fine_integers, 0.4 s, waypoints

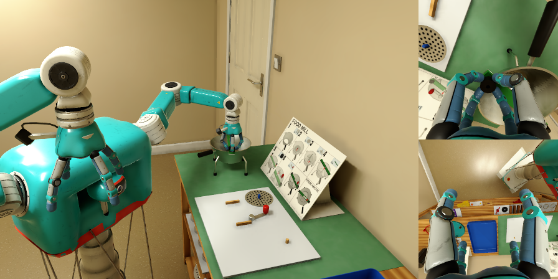R 411 -236 497, 0 0 -100, 0 100 0, 126, tips 0 -73 123, 72 0 123, 0 72 123, -72 0 123. L 195 628 166, 0 0 -100, -82 -58 0, 24, tips 0 18 123, 19 0 122, 0 -19 123, -18 0 123. Base. Camera 892 -527 830, -53 74 -42, 82 58 0
41105,-23623,49654,-11,-31412,-6,12610,0,-7257,12321,7238,0,12328,0,7238,12328,-7238,0,12328,19520,62832,16554,-27895,14435,70,2403,0,1837,12279,1899,0,12243,0,-1905,12264,-1847,0,12289,0,0,0

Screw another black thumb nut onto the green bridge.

41118,-23602,49650,-14,-31405,-6,12610,0,-7253,12323,7235,0,12329,0,7235,12329,-7235,0,12329,19601,62831,16508,-31332,2549,88,3552,0,2490,12281,2494,0,12244,0,-2359,12264,-2494,0,12293,0,0,1
